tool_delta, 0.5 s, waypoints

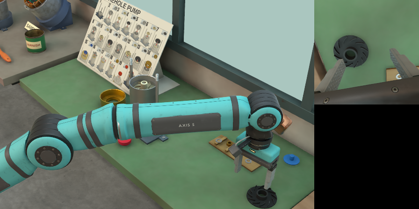R 265 921 982, -1 100 1, -74 -1 67, 87. Camera 1779, 0 57 82, 100 0 0

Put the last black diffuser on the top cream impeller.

R501484516501499495500
